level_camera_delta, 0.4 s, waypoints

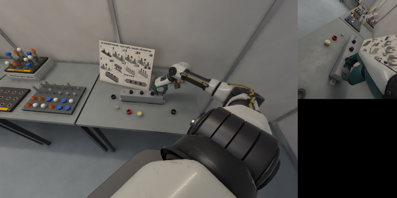R 72 625 522, 1 100 0, -99 1 14, 17, tips 16 31 124, 23 63 125, 5 62 125, -10 43 56, -22 41 51. Base. Head -41 53. Camera 1539, 0 80 60, 100 0 0

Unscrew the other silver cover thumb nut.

R500500499500416500485t498516495i499493498m500493497r500500500l500501500 B500500500
